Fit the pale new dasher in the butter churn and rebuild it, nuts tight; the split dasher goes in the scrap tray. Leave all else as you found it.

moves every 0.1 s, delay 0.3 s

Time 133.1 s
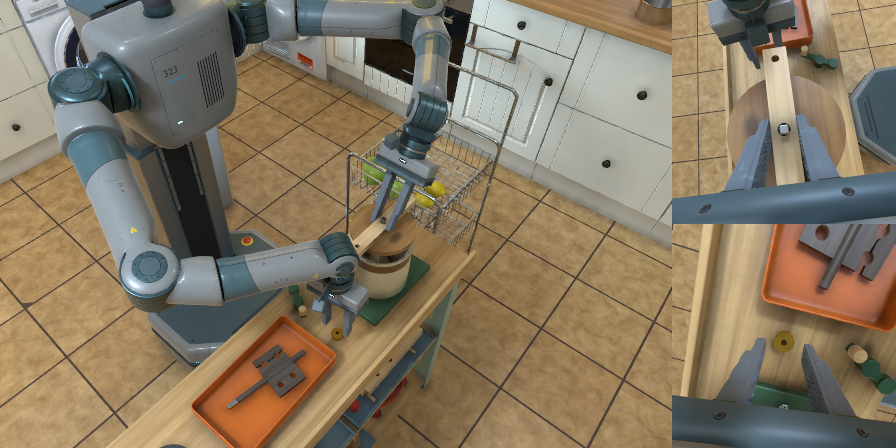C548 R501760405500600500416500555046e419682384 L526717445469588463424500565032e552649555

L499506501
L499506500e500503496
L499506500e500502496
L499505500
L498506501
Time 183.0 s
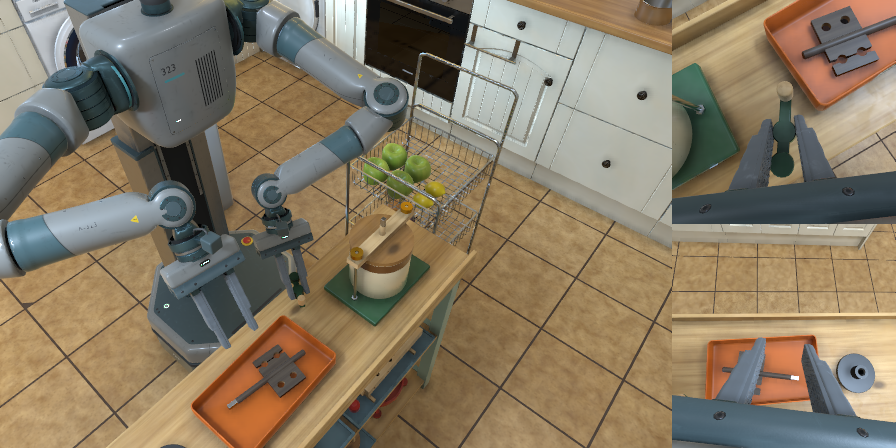C548 R457704367535584458423501437046e353645368 L479750426519588456407501463027e531669504

L534438515502526501500
L538441516501526501500
L542445518500526501500e523456562
L546448519499526501500e519464562
L549452520498526501500e516475561
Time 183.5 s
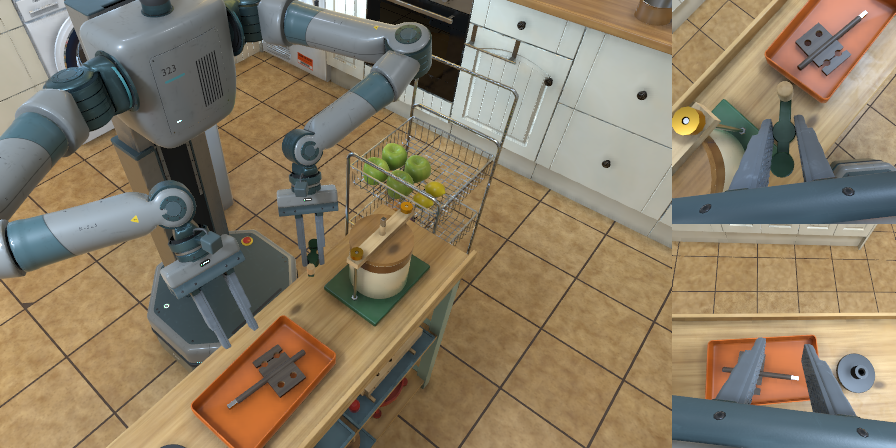C548 R457704367535584458423501437046e353645368 L492725431501589455400501498027e543644522

L551456521497526501500e514487560
L552463522497525501500e511497553
L551470521496523501500
L545480519496519501500
L538491516497515501500
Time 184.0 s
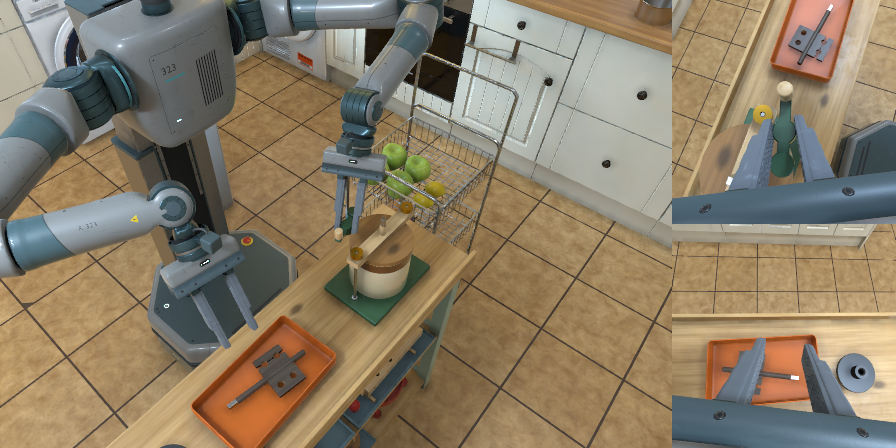C548 R457704367535584458423501437046e353645368 L510709438485588456405500531027e550634547

L527503512498509500500
L518511508499505500500
L509511505
hold
hold
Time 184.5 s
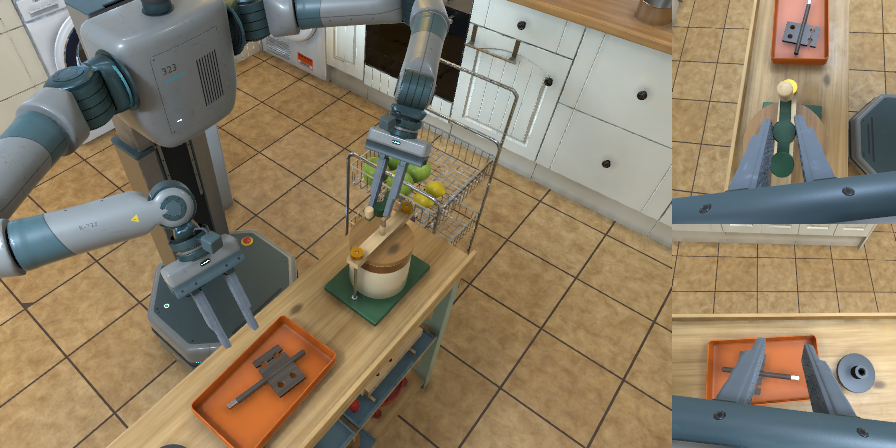C548 R457704367535584458423501437046e353645368 L526706444475587456413500549027e552639558

L499500502
hold
hold
hold
hold
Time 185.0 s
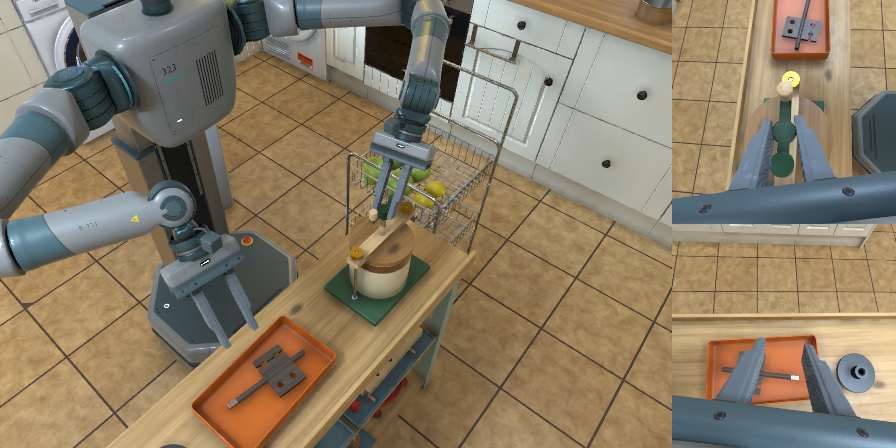C548 R457704367535584458423501437046e353645368 L526708444475587457413500549027e552641558

L498498501
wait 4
L500500501
L500502501
L500504501
L499506501
L499506501
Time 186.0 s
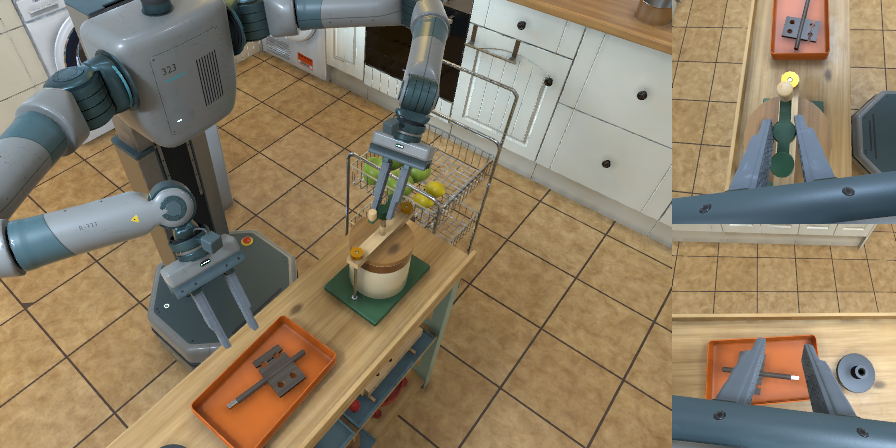C548 R457704367535584458423501437046e353645368 L526708444475587457413500549027e552641558

L499506502
L500505501
L500505501
L500506502
L499506501
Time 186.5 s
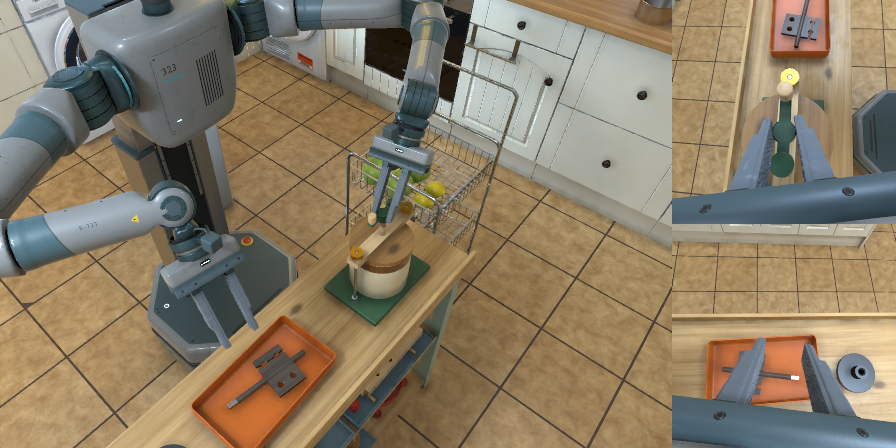C548 R457704367535584458423501437046e353645368 L526711444475587456413500549027e552642558

L499506501
L499506501
L500504502
L500502502
L500502502500501500500
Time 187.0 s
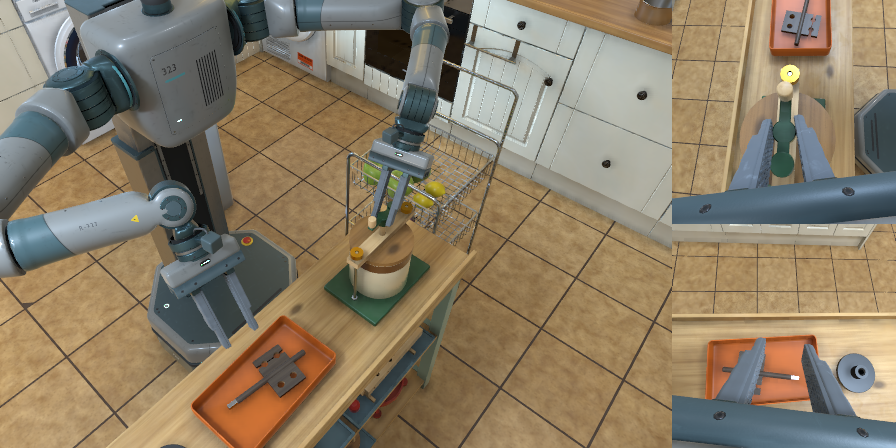C548 R457704367535584458423501437046e353645368 L526714444475587457413500549027e552644558

hold
hold
hold
L500499501500500500500
hold
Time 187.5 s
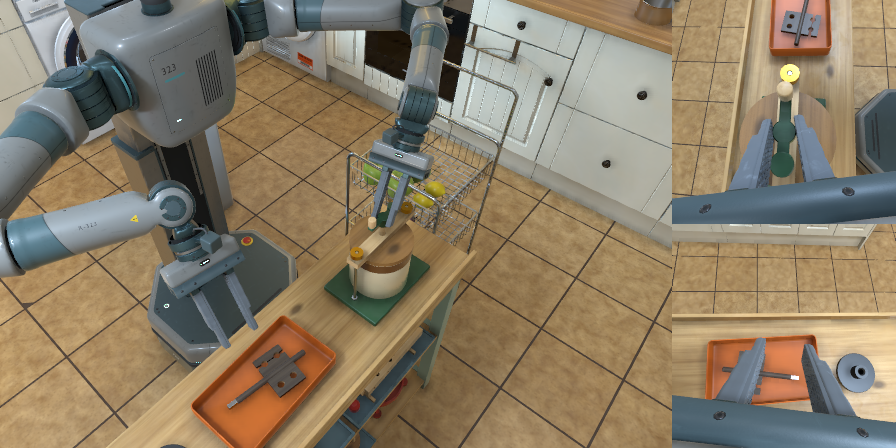C548 R457704367535584458423501437046e353645368 L526714444475586456413500550027e552645558

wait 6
L499498501500500500533
L499499501
hold
hold
hold
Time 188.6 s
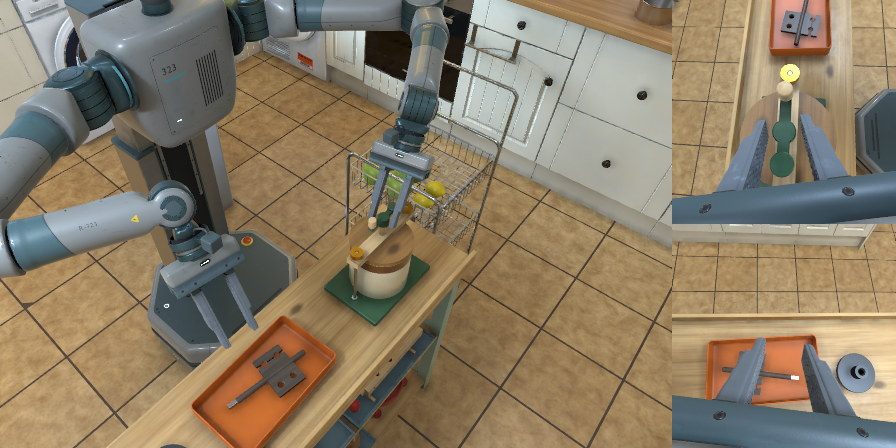C548 R457704367535584458423501437046e353645368 L526714444475586456413500550060e552645558

L500492502
L499481502
L501467503502494499500
L503458503504485499500
L508457508506475499500
L515464515507467499500
L522473522506463499500e494464513
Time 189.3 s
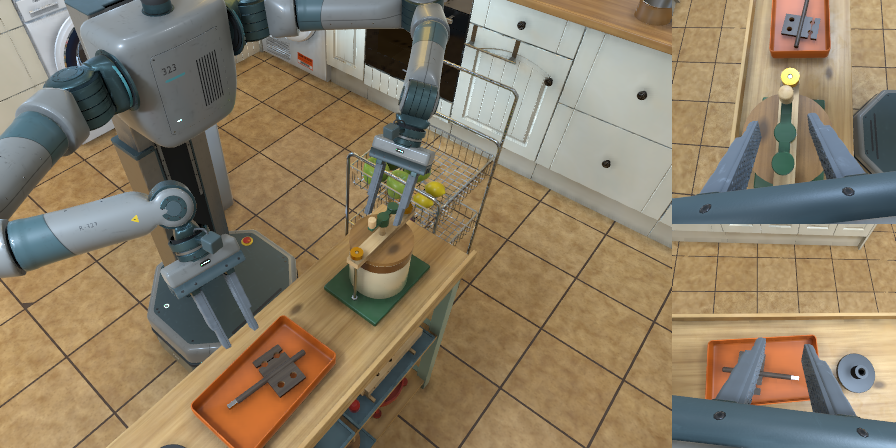C548 R458704367535584458423501437046e353645368 L526706445478587456411500545060e552639558

L527480527505460498500
L530485530503459498500
L531489531502459498500
L531491532500459498500
L531491532498459498500e496487516
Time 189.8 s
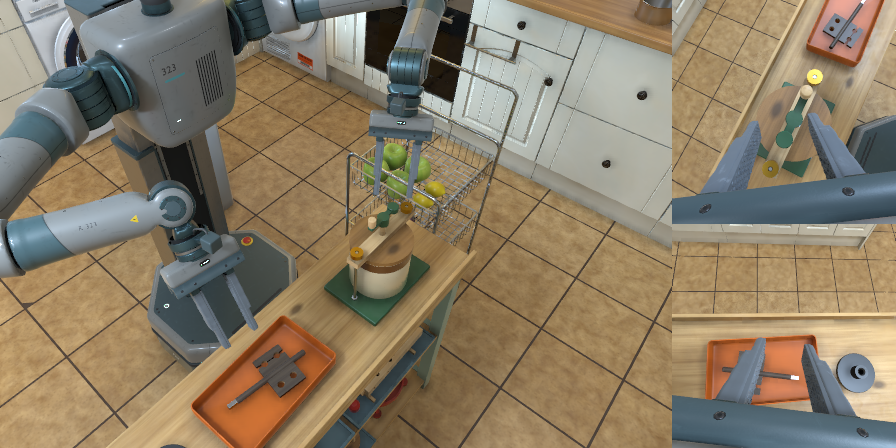C548 R457704367535584458423501437046e353645368 L535695453501591458400500496060e549625564

L530491531496460497500e496488515
L529492530494461496500e497491514
L526493528494467496500
L523494525495475497500
L517495519497484498500
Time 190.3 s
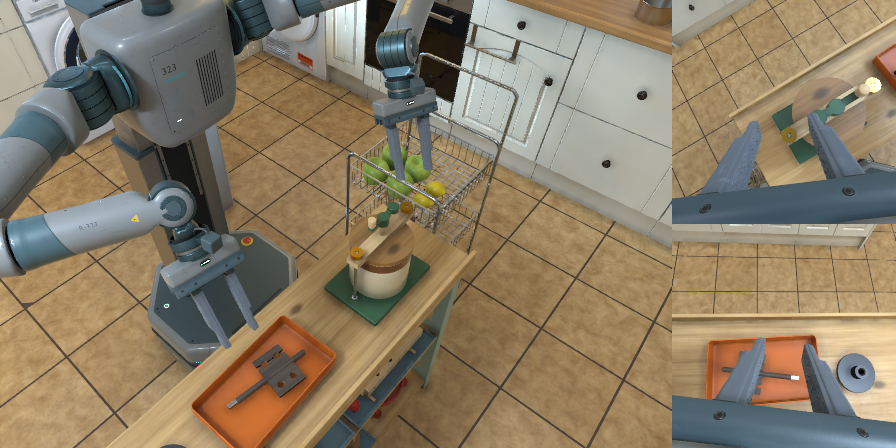C548 R457704367535584458423501437046e353645368 L548691465527589464418501442060e548620572

hold
hold
L500499502500499500500
hold
hold
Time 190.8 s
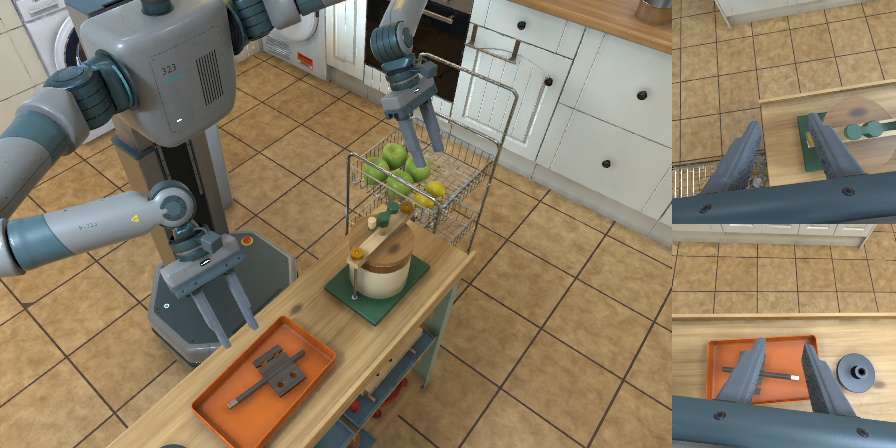C548 R458704367535584458423501437046e353645368 L554690472538587467434500425060e548620576

hold
hold
hold
hold
hold
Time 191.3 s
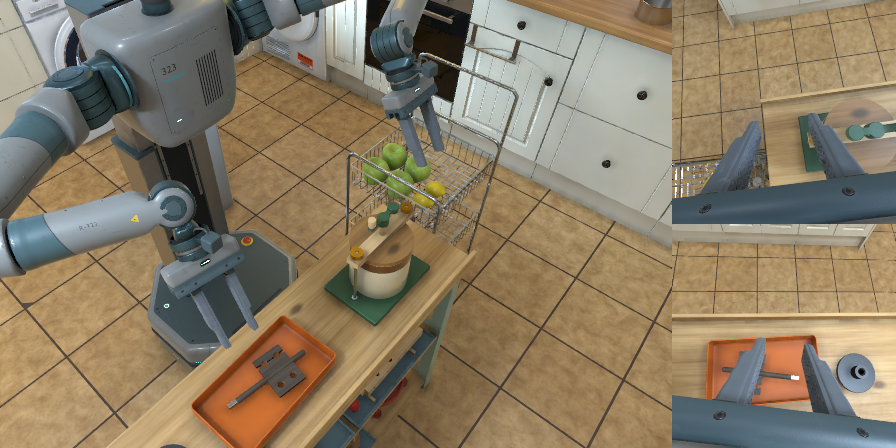C548 R457704367535584458423501437046e353645368 L554690472538587467435500424060e548620576

hold
hold
hold
hold
hold
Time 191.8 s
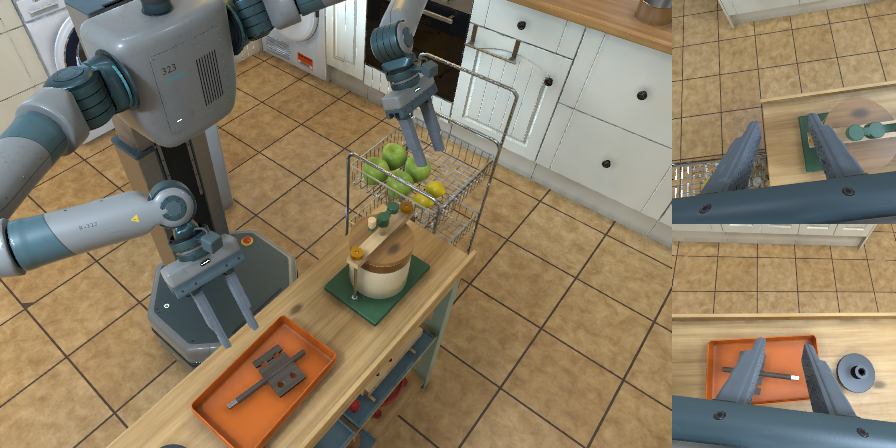C548 R457704367535584458423501437046e353645368 L554690472538587467435500424060e548620576

done
